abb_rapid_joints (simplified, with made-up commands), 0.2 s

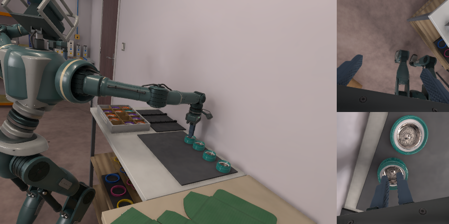R joints 85 67 -90 53 -89 85 -106, 470 -603 51, 0 0 -100, -100 -2 0, 16. L joints 141 64 -110 111 120 -107 47, 358 302 301, 0 0 -100, 0 -100 0, 110. Torso joints 315. Base. Camera -597 -900 499, 88 37 -30, 43 -89 15
T_ROB_R: MoveAbsJ [84.8,67.4,-90.4,52.8,-88.6,84.8,-105.8], v10, fine, tool0;
T_ROB_R: g_MoveTo 15.5;
T_ROB_L: MoveAbsJ [140.8,63.9,-110.3,110.6,119.5,-106.6,47.2], v10, fine, tool0;
T_ROB_L: g_MoveTo 110.0;
Set_torso [315.4];
Set_base [0.0,0.0,0.0];

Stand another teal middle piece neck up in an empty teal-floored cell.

T_ROB_R: MoveAbsJ [83.2,67.0,-90.5,51.8,-88.1,83.2,-106.4], v80, fine, tool0;
Set_base [0.1,0.1,0.0];
